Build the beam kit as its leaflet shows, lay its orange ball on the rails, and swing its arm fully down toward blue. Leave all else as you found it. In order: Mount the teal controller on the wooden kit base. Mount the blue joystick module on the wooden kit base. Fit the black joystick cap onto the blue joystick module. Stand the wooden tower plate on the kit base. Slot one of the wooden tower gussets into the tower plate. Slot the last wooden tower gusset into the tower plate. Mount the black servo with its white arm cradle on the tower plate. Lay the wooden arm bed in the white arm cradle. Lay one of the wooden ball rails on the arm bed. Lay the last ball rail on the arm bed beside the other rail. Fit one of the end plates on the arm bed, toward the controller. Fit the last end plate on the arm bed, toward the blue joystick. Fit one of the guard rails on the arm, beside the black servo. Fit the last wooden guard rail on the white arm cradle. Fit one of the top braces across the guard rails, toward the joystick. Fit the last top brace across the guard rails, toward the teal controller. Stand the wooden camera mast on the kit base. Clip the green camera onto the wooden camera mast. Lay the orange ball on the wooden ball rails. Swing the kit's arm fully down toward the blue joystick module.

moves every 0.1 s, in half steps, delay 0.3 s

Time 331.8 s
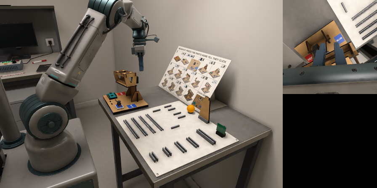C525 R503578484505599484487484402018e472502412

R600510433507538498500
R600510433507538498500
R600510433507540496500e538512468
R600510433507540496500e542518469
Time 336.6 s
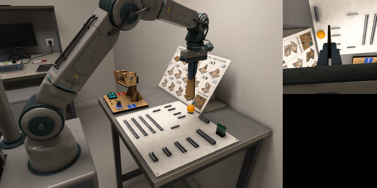C525 R548571447501600501410501456005e478498392

R397452537500502502500
R396452539
R397452537
R399452537
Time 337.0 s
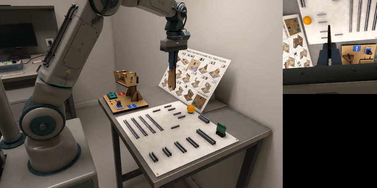C525 R530563454501600501410501456005e469491391

R397452537
R397452537
R397452537
R399452537500502500500
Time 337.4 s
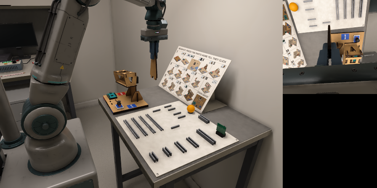C525 R507552462501600500410501457005e454485391

R397452537
R397452537
R397456537
R396474539
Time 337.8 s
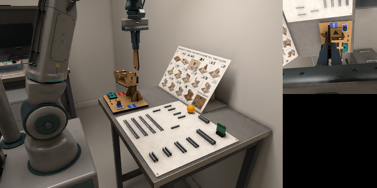C525 R486542470501600500410501457005e446483391

R399500537
R416544531
R442582521
R471608510500502502500
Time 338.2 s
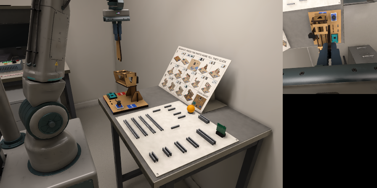C525 R465535477501600500409501458005e441482393

R489616504e516506510
R498620500
R500618498
R498610500
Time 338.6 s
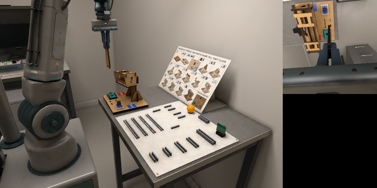C525 R454552481500600500409500458005e442483396

R500600500
R500590498
R500578498502502500500
R498564500
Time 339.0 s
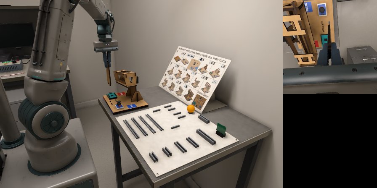C525 R454575481500600500409500458005e446486401

R500552500
R502538500
R500526498
hold
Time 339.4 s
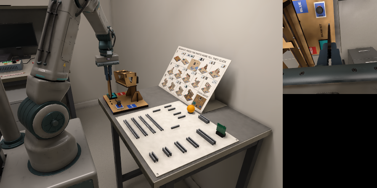C525 R454590481500600500409500459005e449488406

R500504500
hold
R500500500
hold
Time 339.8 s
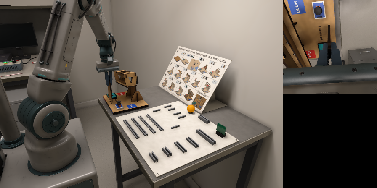C525 R454595481500600500409500459005e450489407

R500500500
R500506500
R500510500
R500512500e509504504
R500510500e509504504
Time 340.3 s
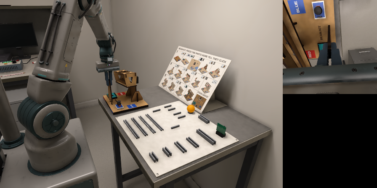C525 R454595481500600501409500459005e450489407

R500512498e507504506
R500512498e503504505
R500512500e503504505
R500512500e503504505
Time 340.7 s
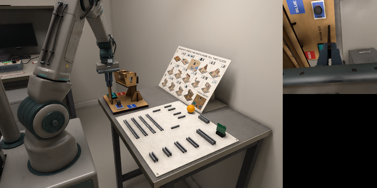C525 R454597482500600501409500459005e451490408

R500510500e503504505
R498510500e503504505
R500510500
R500516500
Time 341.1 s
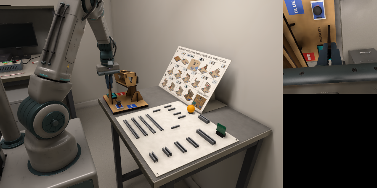C525 R454600481500600501409500459005e452491409

R500520500
R500522500
hold
R500518500
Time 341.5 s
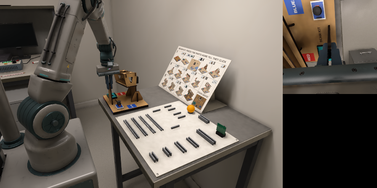C525 R454600481500600501409500459005e452491410

R500514500
R500508500
R500504500
R500498500
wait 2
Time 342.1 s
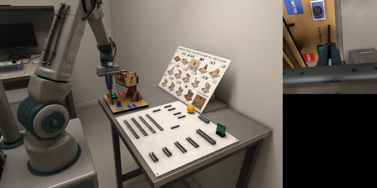C525 R454601481500600501409500459005e452491409

R498498500498500500540
R498498500498500500540
R500498498500500500531
R502500499
hold
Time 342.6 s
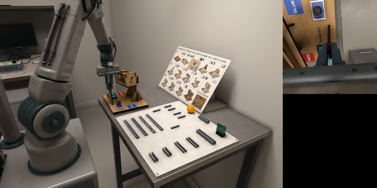C525 R454600481500600500409500459039e452491410

hold
R500498500
R500486500
R500468500500498500500
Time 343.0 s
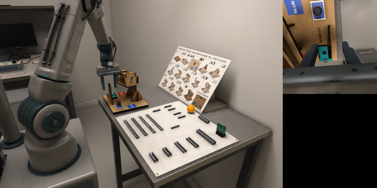C525 R454600481500600501409500459054e452491409

R500442500500494500500
R500422500500490500500
R502402500500482500500
R505390497500472500500
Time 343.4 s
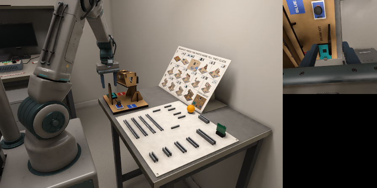C525 R454594481500600500409500458054e450489407

R519386490500468500500
R538396478498468500500
R564428464498468500500
R588466451500466500500
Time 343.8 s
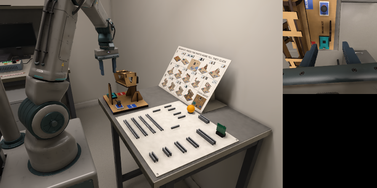C525 R456573481500600501418501443054e445485398

R600502442500466500500
R603526440500468500500e526500475
R600538442498468500500
R602540444498468500500
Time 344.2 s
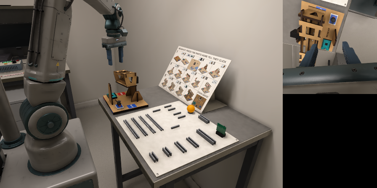C525 R471564472500600501433501426054e445482391

R600538444500466500500
R600538444500466500500
R600538442500468500500
R600540444500468500500
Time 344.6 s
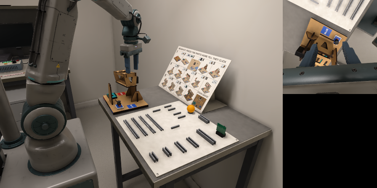C525 R491572461500600501451501413054e452483387

R600540444500468500500
R600538444500466498500
R600538444500466498500
R600538444500468500500
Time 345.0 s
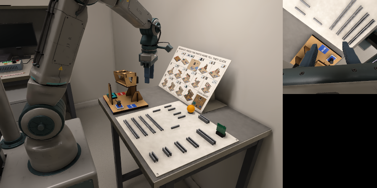C525 R511580449500600501472501404054e462487385

R600540442498468500500e569536477
R602540442498468500500
R600538444500468498500
R599538446500468498500
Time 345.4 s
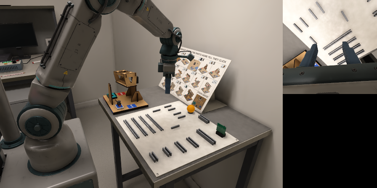C525 R532587438500600500495500400054e474493382

R599538446500466498500
R600540444500466500500
R595538445500468500500
R591536448500472498500
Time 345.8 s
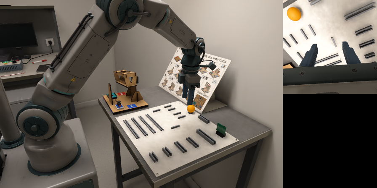C525 R552595426500600500518500402054e488502377

R581530454500474498500
R571528459500476498500e545556482
R559524467500480500500e538550486
R547524474498484500500e529544490
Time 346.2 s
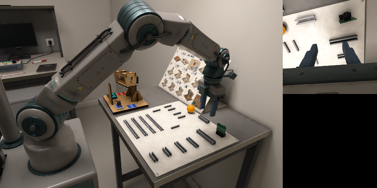C525 R570602416500600501538500408054e499514373

R530522485499490498500e519530496
R514524493500494498500e511518498
R503516497e504506499
R500508500500498500500
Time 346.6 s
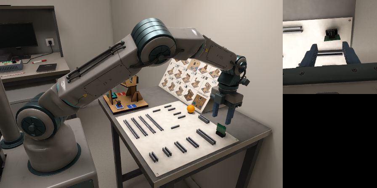C525 R580607410500600500549500413054e506523371

hold
hold
hold
R500512500
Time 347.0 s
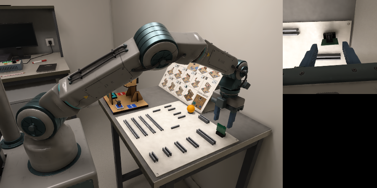C525 R581609410501600500550500414054e506524371

R500528500
R500540500
R500542500
R498534500
R500524500
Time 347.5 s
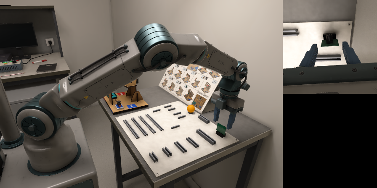C525 R581613410501600500550500414054e507526371

R500512500
hold
hold
hold
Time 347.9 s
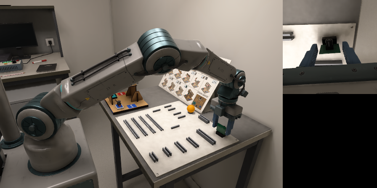C525 R581619410501600500550500413054e509528371

R500500500500500500460
R500500500500500500460
R500500500500500500460
R500500500500500500490
R500500500500500500490
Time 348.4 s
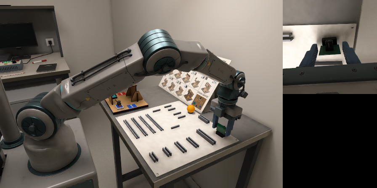C525 R581619410501600500550500414042e509528371

R500500500500500500490
R498490500
R498474500
R495450503
R488428507500502500500
R472414516
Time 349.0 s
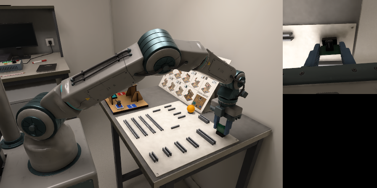C525 R581617410501600500550500414041e508527371

R450408527500502500500
R431416539e449432500
R415432547500502500500
R405450551
